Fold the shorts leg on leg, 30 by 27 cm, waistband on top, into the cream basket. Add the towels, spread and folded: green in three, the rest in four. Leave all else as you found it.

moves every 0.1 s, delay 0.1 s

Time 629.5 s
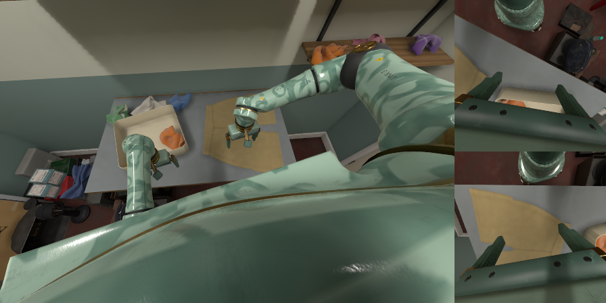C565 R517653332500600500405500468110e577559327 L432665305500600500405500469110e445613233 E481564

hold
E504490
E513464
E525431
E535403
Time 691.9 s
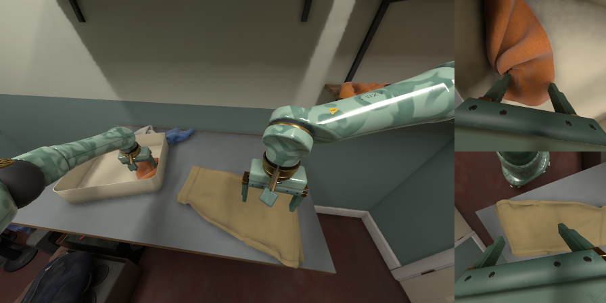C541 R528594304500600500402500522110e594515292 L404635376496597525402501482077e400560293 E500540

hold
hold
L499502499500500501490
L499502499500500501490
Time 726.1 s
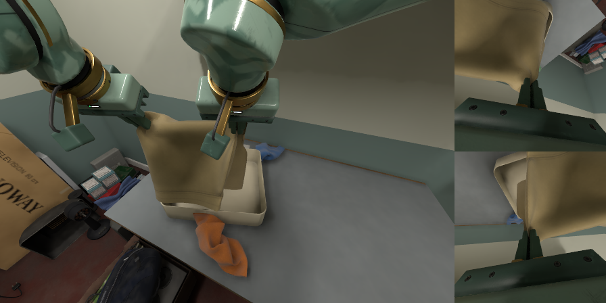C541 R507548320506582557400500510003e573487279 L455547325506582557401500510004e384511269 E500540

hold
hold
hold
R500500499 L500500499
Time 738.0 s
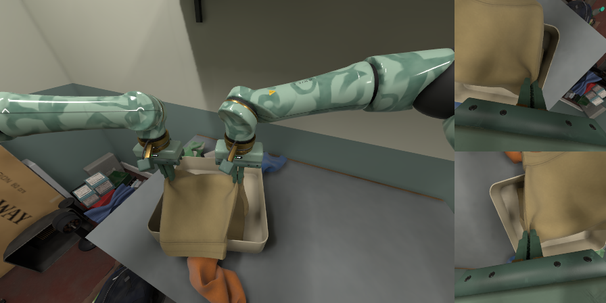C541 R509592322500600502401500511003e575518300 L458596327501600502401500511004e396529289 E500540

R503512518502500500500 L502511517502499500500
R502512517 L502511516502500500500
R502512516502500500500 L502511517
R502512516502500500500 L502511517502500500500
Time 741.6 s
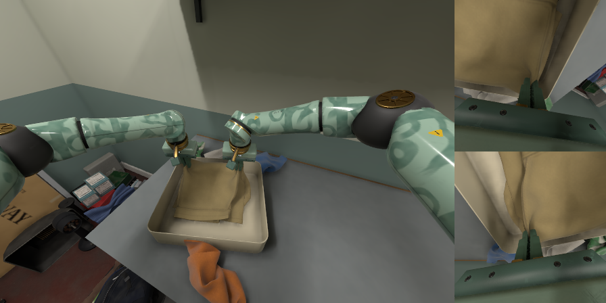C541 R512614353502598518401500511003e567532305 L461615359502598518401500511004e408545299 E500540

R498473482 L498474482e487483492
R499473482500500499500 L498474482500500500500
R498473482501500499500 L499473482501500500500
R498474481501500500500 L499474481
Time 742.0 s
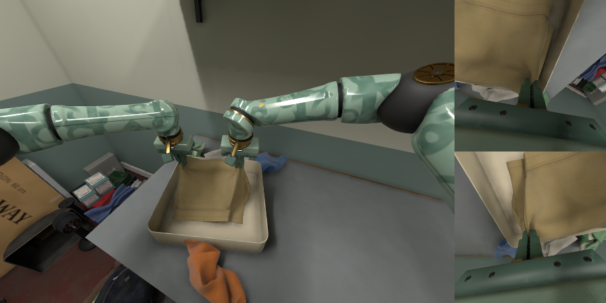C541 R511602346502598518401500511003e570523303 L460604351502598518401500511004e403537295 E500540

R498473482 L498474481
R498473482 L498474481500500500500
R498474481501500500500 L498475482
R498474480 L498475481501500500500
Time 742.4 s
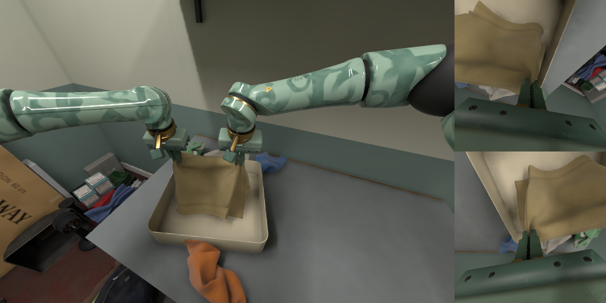C541 R510589337502598520401500511003e573515299 L459592343502598520401500511004e398530291 E500540

R498474481501500499500 L498474481
R497474481 L498475480501499500500
R497475480501500500500 L498475480501499500500
R498475480 L499475480501500500500
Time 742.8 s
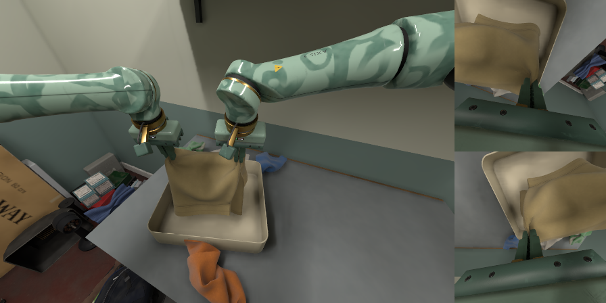C541 R509578329503598522401500511003e574507295 L458581335502598522401500511004e394523286 E500540

R498474480501500500500 L499475480
R498474479501500499500 L498476480501500500500
R498475479501500499500 L497476480
R497475479501500500500 L497476479501500500500
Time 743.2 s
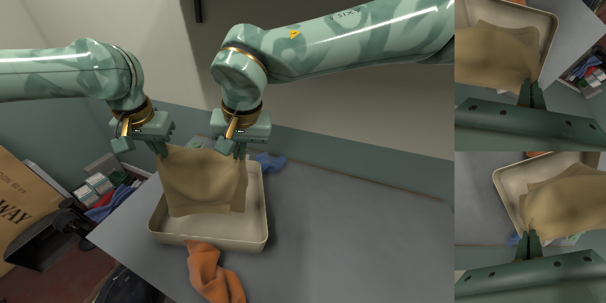C541 R509569322502597523401500511003e576500291 L458572327503597523401500511004e391517281 E500540

R498477480501501500500 L498478480501500501500
R498482484501500500500 L499483484
R499488489 L499488489500500500500
R499494495
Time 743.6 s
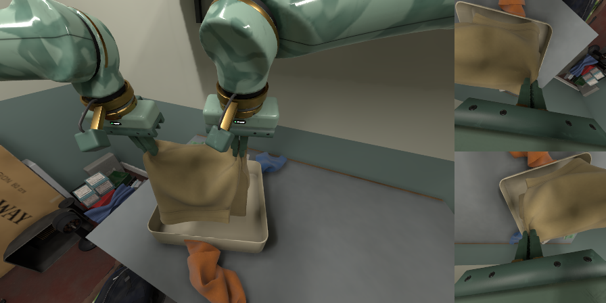C541 R508558312503597525401500511003e576494286 L457562318502597525401500511004e389512276 E500540

L500498499
hold
hold
hold
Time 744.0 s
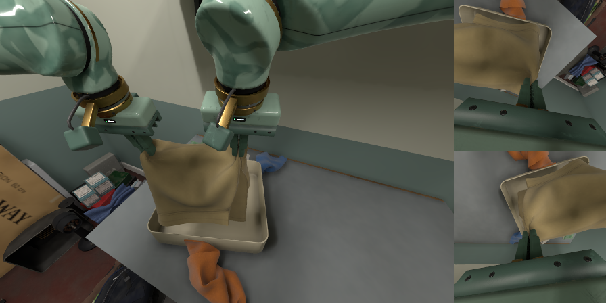C541 R507556311503597525401500511003e576494285 L457560317503597525401500511004e388511274 E500540

B498500500
B488501500
B473504500
B461505500
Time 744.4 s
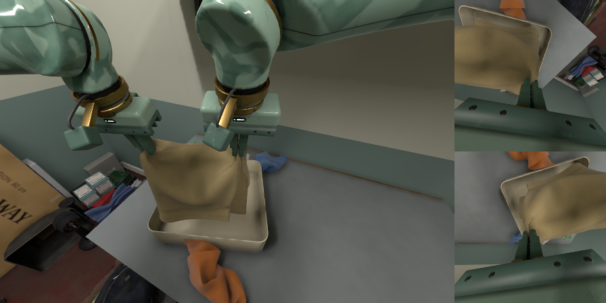C541 R507557311503597525401500511003e576493284 L457561317503597525401500511004e388511273 E500540

B454506499
B455506499
B464505499
B479503500
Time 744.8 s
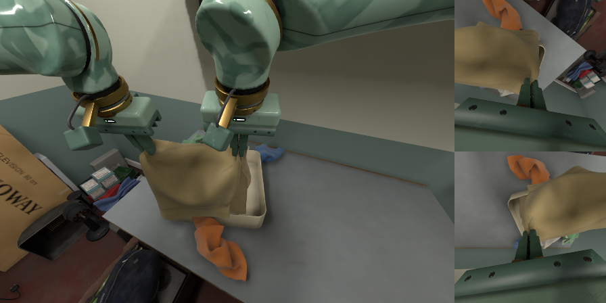C540 R507556311503597526401500511003e576494286 L457560317503597526401500511004e388511275 E500540

hold
hold
hold
hold
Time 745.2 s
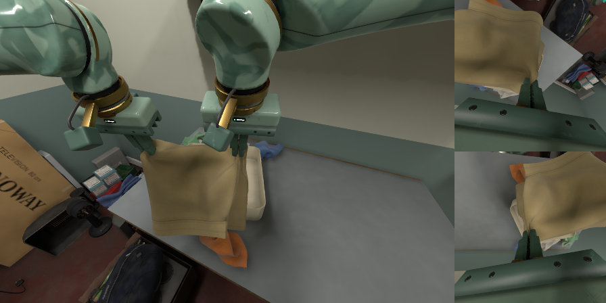C541 R507557311503597525401500511003e576494285 L457560317503597525401500511004e388511274 E500540

hold
hold
hold
hold
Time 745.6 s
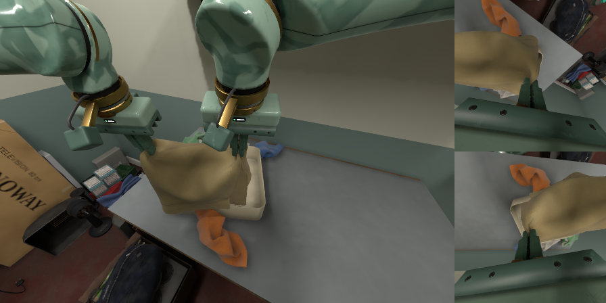C541 R507556311503597525401500511003e576494285 L457560317503597525401500511004e388511275 E500540

hold
hold
hold
hold
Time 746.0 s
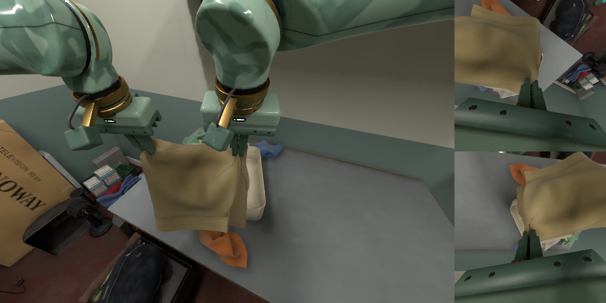C541 R507556311503597525401500511003e576494285 L457560317503597525401500511004e388511275 E500540

hold
hold
hold
hold
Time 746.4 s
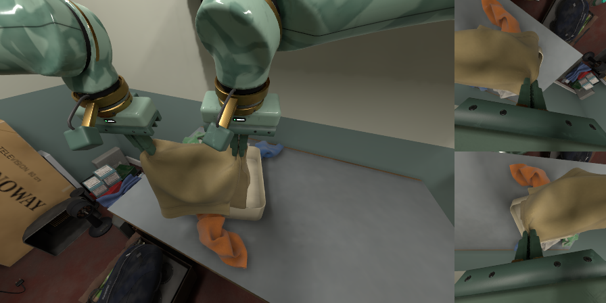C541 R507557311503597525401500511003e576494285 L457560317503597525401500511004e388511275 E500540

hold
hold
hold
hold
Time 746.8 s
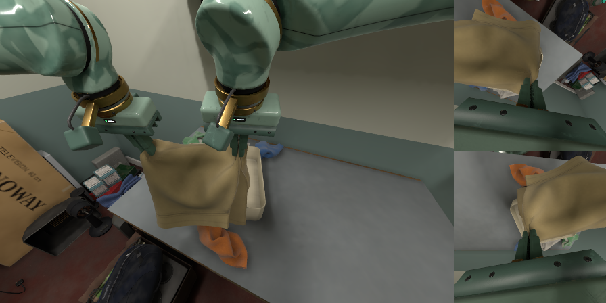C541 R507557311503597525401500511003e576494285 L457560317503597525401500511004e388511274 E500540

hold
hold
hold
hold
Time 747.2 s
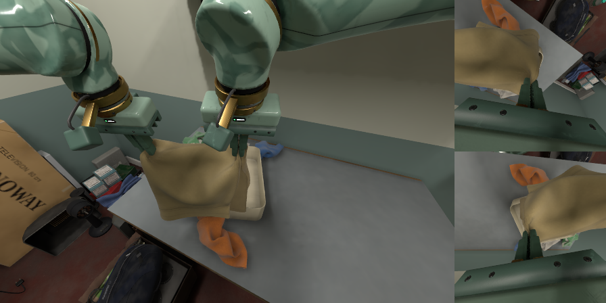C541 R507557311503597525401500511003e576494285 L457560317503597525401500511004e388511274 E500540

hold
hold
hold
hold
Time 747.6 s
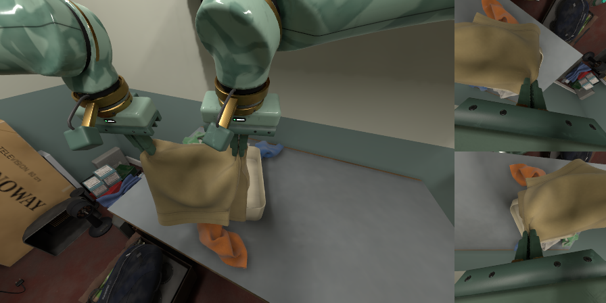C541 R507557311503597525401500511003e576494285 L457560317503597525401500511004e388511275 E500540

hold
hold
hold
hold
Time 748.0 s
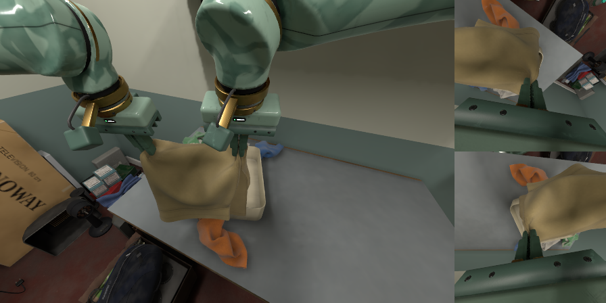C541 R507557311503597525401500511003e576494285 L457560317503597525401500511004e388511275 E500540

hold
hold
hold
hold
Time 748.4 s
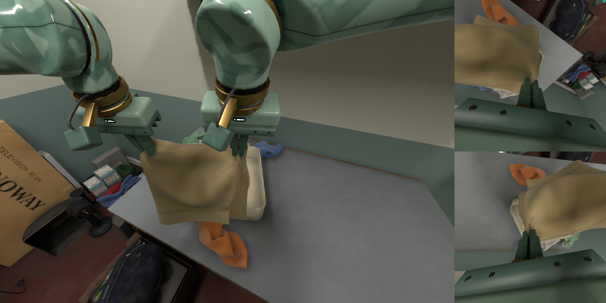C541 R507557311503597525401500511003e576494285 L457560317503597525401500511004e388511275 E500540

hold
hold
hold
hold
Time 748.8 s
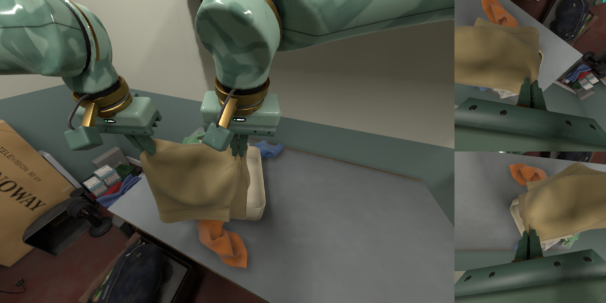C541 R507557311503597525401500511003e576494285 L457560317503597525401500511004e388511275 E500540

hold
hold
hold
hold
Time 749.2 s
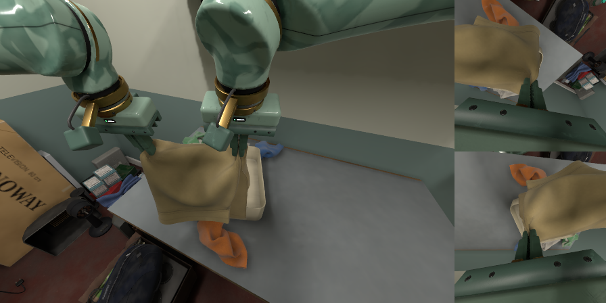C541 R507557311503597525401500511003e576494285 L457560317503597525401500511004e388511275 E500540

hold
hold
hold
hold
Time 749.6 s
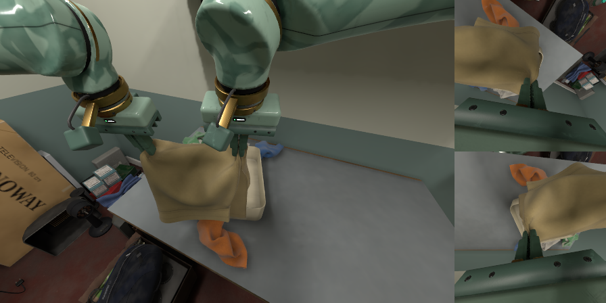C541 R507557311503597525401500511003e576494285 L457560317503597525401500511004e388511275 E500540

hold
hold
hold
hold
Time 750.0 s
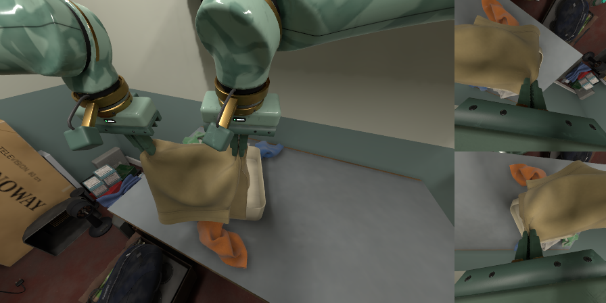C541 R507557311503597525401500511003e576494285 L457560317503597525401500511004e388511275 E500540

hold
hold
R501498496 L500494496
R501497493499500500500 L501488493499500500500
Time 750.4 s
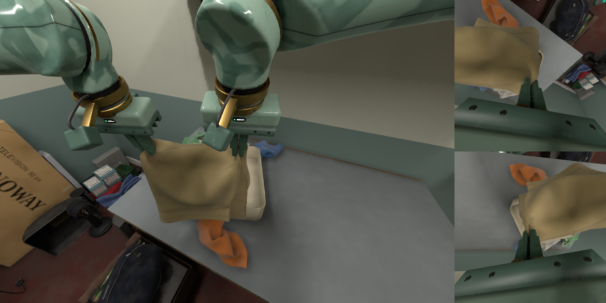C541 R507557311503597525401500511003e576494285 L457560317503597525401500511004e388511275 E500540

R502496489 L501484489
R502496487498500500500 L501483487498500501500
R502497487498500500500 L501486487
R502498488498500500500 L501489488498499500500
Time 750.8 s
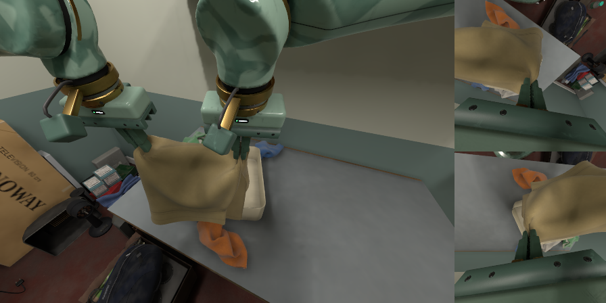C541 R508556308503597524401500511003e577493284 L457555314503597524401500511004e388508272 E500540

R501499488498500500500 L501494488497499500500
R501501488497500501500 L501498488497500501500
R501505487496500501500 L501504487496500501500
R501510487495500500500 L501509486495500500500
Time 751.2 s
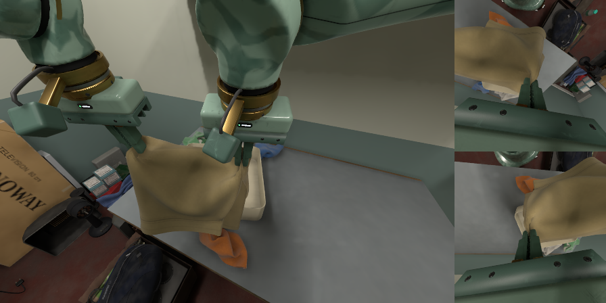C541 R508555303503598521401500511003e579493284 L457552309502598521401500510004e389505270 E500540

R501514487495500500500 L501514487495500500500
R500517489495500501500 L500516489495500501500
R500517493495499501500 L500517493495500501500
R501516496496500500500 L501517496496500500500
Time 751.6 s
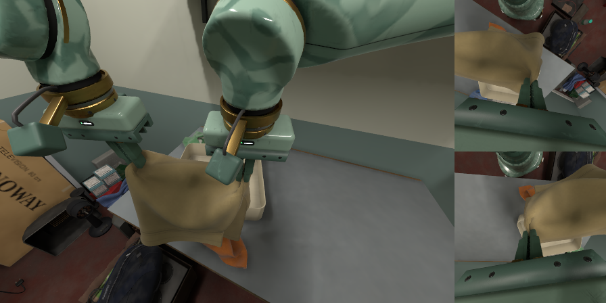C541 R509561297501599513401500511003e579496287 L458557303501599513401500511004e389506271 E500540

R501517499497500500500 L501517499497500500500
R500517501498500500500 L500517501498500500500
R501516502498500501500 L500516503498500500500
R501514503498500501500 L500515503497500501500
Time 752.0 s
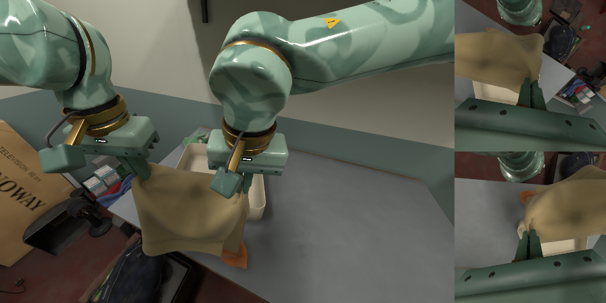C541 R509569297501600508401500511003e579501290 L458565302501600508401500511004e389510274 E500540

R502513505498500500500 L501514504
R501512506498500500500 L502512506499499500500
R501510507498500500500 L501511508498499500500
R501509510 L501510509
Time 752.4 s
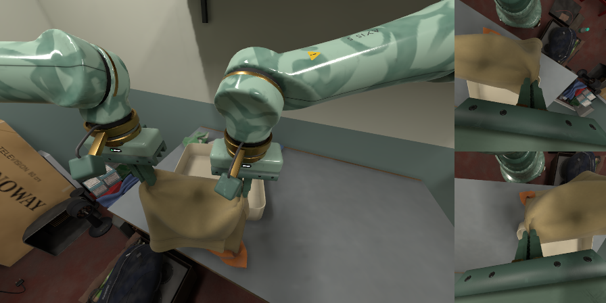C541 R509575299501600505401500511003e579505293 L458572304500600505401500511004e389513277 E500540

R502509512499500500500 L501509512499500500500
R502507514498499501500 L501508514499500500500
R502506516 L502508516498500500500
R502506517499500500500 L502507517
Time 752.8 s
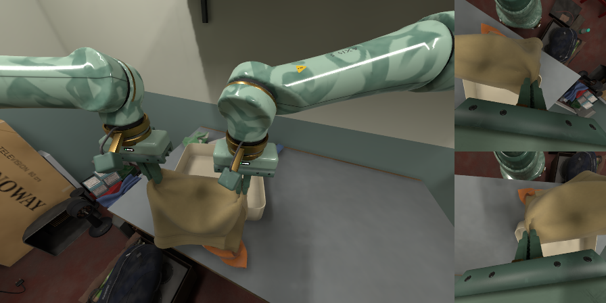C541 R510579304500600502401500510003e580508295 L459576310500600502401500511004e391516281 E500540

R502504514 L501504513
R501502509 L501501508500500500500
R500500503500500500500 L501500504
R500499500 L500499501
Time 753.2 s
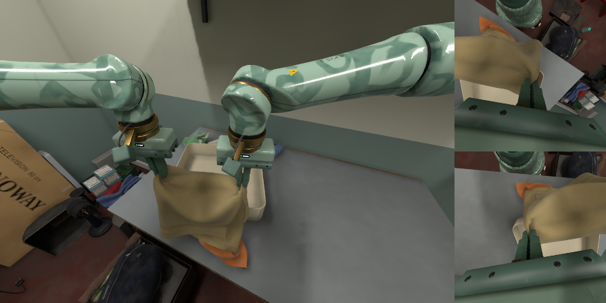C541 R511581310500600500401500510003e579510296 L459579315500600500401500511004e394518284 E500540

hold
hold
hold
hold
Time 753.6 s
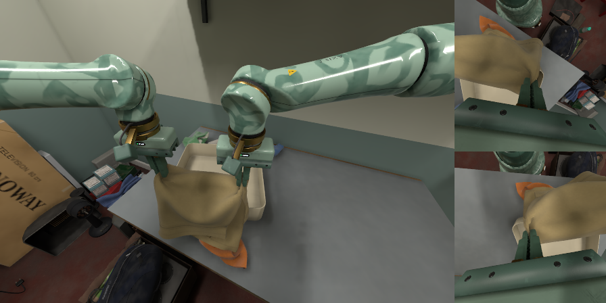C541 R510581310500600500401500511003e579510296 L459579316500600500401500511004e394518284 E500540

hold
hold
hold
hold
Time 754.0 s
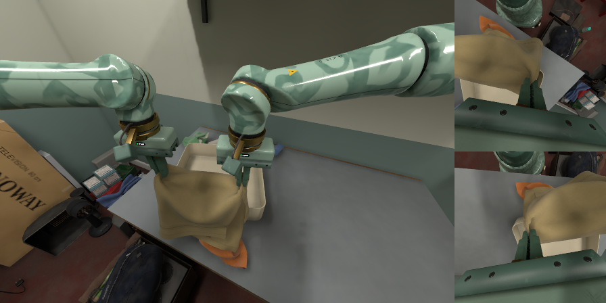C541 R510581310500600500401500511003e579510296 L459579316500600500401500511004e394518284 E500540

hold
B504500500
B508499500
B512499500
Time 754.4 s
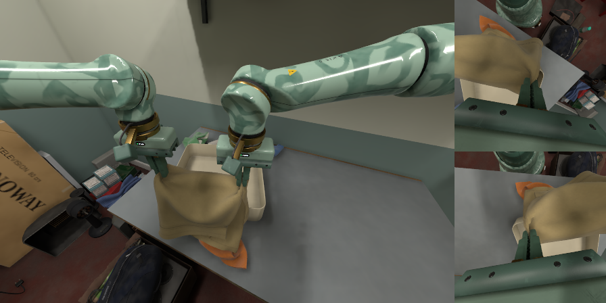C541 R510581310500600500401500511003e579511297 L459579316500600501401500511004e394518285 E500540

B516499500
B520498500
B522498500
B523498500
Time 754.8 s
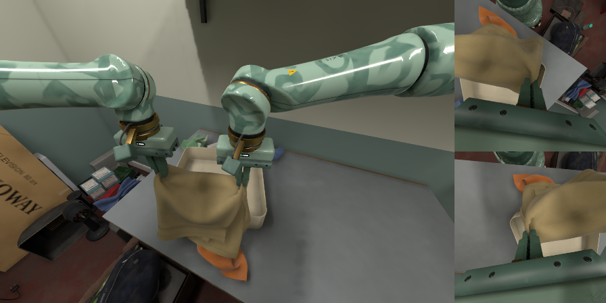C541 R511581310500600500401500511003e579510295 L459579316500600500401500511004e394518283 E500540

B524498500
B523498501
B522498501
B520498500
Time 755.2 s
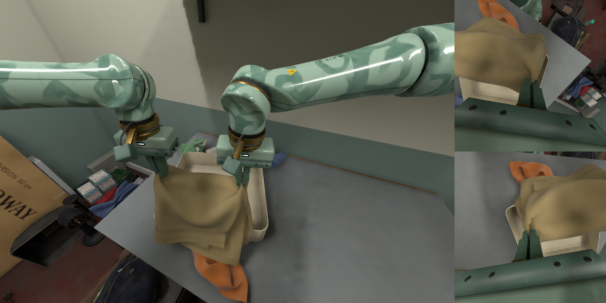C541 R510581310500600500401500511003e579510295 L459579316500600500401500511004e394518283 E500540

B517498500
B513499500
B509499500
hold
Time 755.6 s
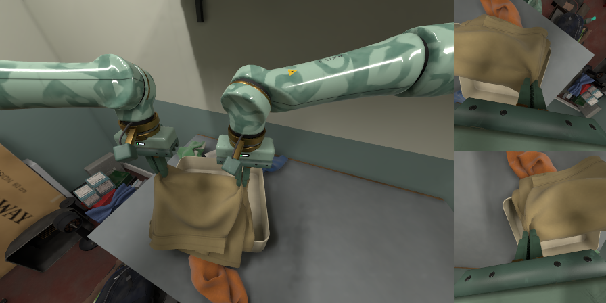C541 R510581310500600500401500511003e579510295 L459579316500600500401500511004e394518283 E500540

hold
hold
hold
hold
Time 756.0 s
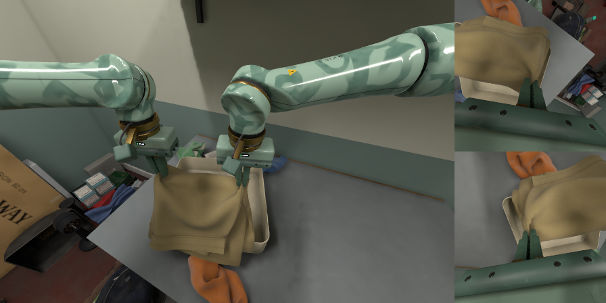C541 R510581310500600500401500511003e579511296 L459579316500600500401500511004e394518284 E500540

hold
hold
R500501503 L500501503
R500503508501500500500 L500504507501500500500
